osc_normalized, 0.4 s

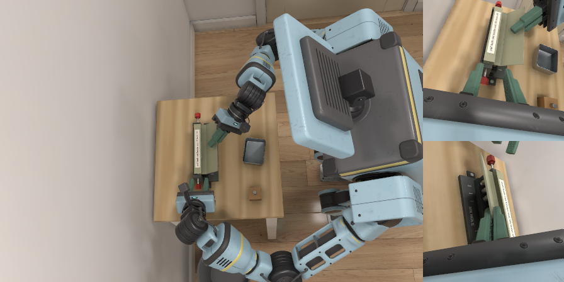R 548 -9 87, 66 56 -50, 60 1 80, 3. L 593 129 113, 0 -77 -64, -100 0 0, 36. Base. Camera 382 450 1392, 12 -34 -93, -99 2 -14

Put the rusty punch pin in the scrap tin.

[-0.148, -0.274, 0.079, 0.007, -0.008, 0.194, 1.00, 0.000, -0.059, -0.004, 0.000, 0.000, 0.000, 0.57, 0.000, 0.000, 0.000]
